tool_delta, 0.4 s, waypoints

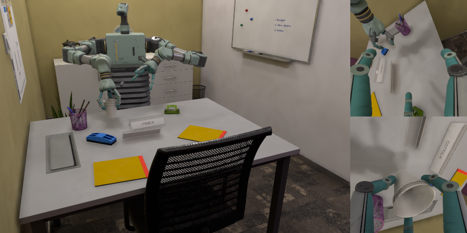R -349 496 1446, 17 94 -30, 11 -32 -94, 62, tips 0 -39 146, 35 19 146, -35 19 146. L -218 413 1713, -56 60 -57, -63 13 77, 142, tips 0 82 147, 71 -41 147, -71 -41 147. Base. Camera 625, 0 36 93, 100 0 0

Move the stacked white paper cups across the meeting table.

R496488533500500500485t500501500i495498500m504500499 L500500500
